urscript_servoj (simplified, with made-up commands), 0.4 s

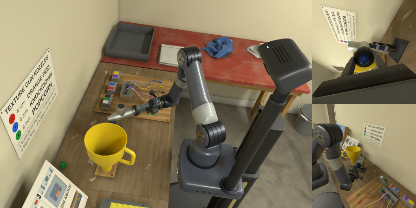R joints 59 55 107 87 91 82, 428 -177 190, 82 57 0, 25 -36 -90, 53. Torso joints 592. Base. Camera 317 822 1186, 1 -73 -68, -99 -11 10
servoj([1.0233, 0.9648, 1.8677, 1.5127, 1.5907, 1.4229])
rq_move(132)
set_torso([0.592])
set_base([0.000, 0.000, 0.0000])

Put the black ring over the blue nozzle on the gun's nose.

servoj([1.0157, 0.9678, 1.8710, 1.5223, 1.5912, 2.2868])
rq_move(157)
set_base([0.000, 0.000, 0.0003])
